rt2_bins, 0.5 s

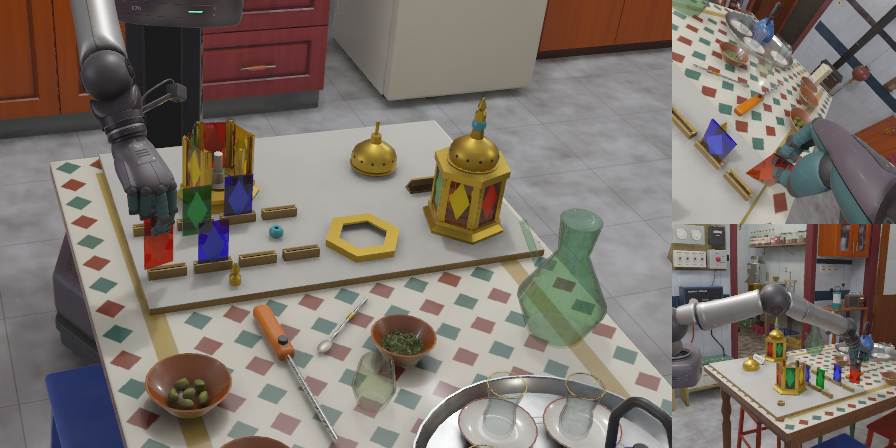R 806 75 127, 8 5 -100, 84 54 10, 0, tips 15 39 124, 24 52 125, 6 52 125, -9 41 57, -21 41 52. Camera 2153 218 1039, -83 8 -55, 4 100 8

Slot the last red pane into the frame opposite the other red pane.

0 119 132 140 130 129 123 255 128 128 128 128 128 128 128 128 128 127 129 128 128 128 128
